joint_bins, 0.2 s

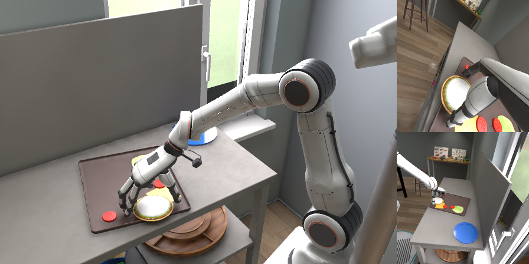R joints -2 15 116 40 46 -108, 573 143 32, -1 0 -100, 51 86 -1, 136, tips 22 -16 175, 34 149 177, 9 149 178, -14 57 94, -31 55 84. Torso joints 475. Camera -138 759 907, 55 -64 -54, -75 -66 2

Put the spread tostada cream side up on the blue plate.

128 131 128 131 126 125 255 128 128 128 128 128 128 128 128 128 128 128 128 128 128 128 128
